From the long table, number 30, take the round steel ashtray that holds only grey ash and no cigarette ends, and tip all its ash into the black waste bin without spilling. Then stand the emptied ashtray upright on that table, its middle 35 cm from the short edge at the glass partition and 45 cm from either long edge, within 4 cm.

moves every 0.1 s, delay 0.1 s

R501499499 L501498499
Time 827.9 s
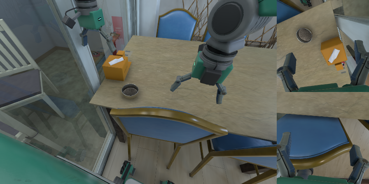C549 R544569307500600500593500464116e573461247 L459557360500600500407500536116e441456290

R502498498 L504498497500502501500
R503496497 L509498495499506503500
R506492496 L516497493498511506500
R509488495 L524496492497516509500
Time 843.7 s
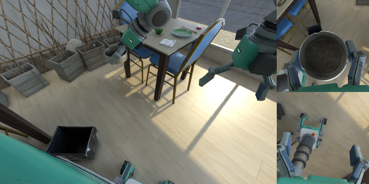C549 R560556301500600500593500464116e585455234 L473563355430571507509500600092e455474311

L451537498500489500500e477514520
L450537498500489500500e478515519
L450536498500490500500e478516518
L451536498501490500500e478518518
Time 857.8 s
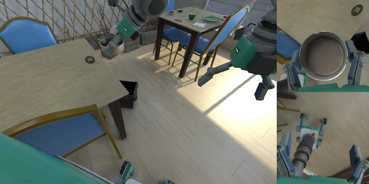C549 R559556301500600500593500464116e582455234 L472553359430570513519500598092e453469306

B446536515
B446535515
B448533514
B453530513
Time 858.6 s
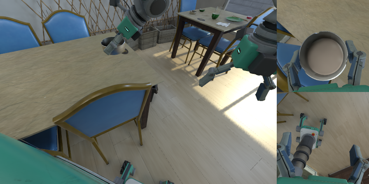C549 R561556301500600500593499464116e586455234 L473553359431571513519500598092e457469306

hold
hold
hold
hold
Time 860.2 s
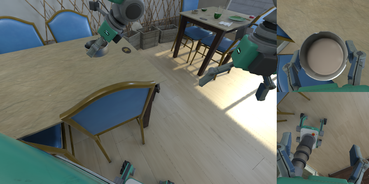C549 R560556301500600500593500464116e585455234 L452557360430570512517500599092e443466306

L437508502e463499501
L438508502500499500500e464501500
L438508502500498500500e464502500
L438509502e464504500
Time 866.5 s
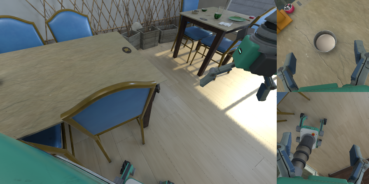C549 R561556301500600500593500464116e587455233 L293589367429571503505500600115e372501308

hold
hold
hold
hold
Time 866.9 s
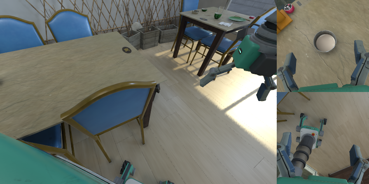C549 R561556300500600500593500464116e587455233 L293589367429571503505500600115e372501308

hold
hold
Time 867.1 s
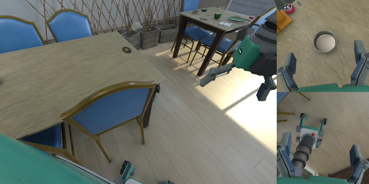C549 R561556300500600500593500464116e587455233 L293589367429571503505500600115e372501308

hold
hold
hold
hold
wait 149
done
